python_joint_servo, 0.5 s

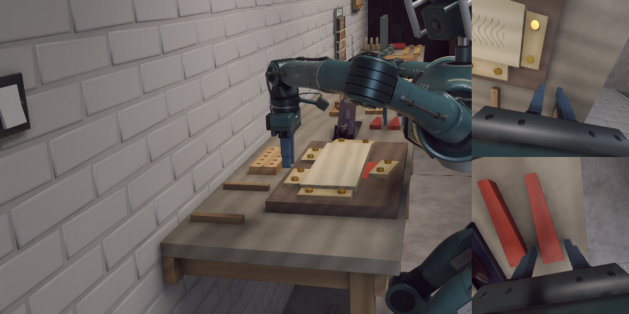R joints 98 108 -94 80 -94 93 62, 226 -691 24, 0 -1 -100, -100 0 0, 55. L joints 131 52 -120 108 115 -87 49, 420 246 139, -1 -1 -100, 0 100 -1, 22. Torso joints 253. Base. Camera 114 1540 523, 31 -91 -27, -95 -30 -6
right.servo_j([1.704, 1.891, -1.635, 1.397, -1.634, 1.624, 1.080])
right.gripper.move(0.055)
left.servo_j([2.287, 0.905, -2.089, 1.889, 2.001, -1.514, 0.855])
left.gripper.move(0.022)
torso.move(0.253)
base.move(0.000, 0.000, 0.000)

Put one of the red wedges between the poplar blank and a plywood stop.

right.servo_j([1.699, 1.891, -1.652, 1.390, -1.620, 1.604, 1.075])
right.gripper.move(0.028)
